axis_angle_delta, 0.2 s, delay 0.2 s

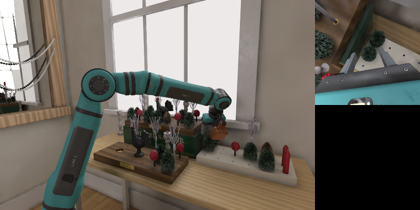R 745 -354 151, 35 35 -87, 71 -71 0, 65. Camera -162 -694 445, 78 60 -15, 61 -79 -2

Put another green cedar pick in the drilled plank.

position: -0.1 0.0 -2.4; rotation: -0.11 -0.94 -0.34 0.1
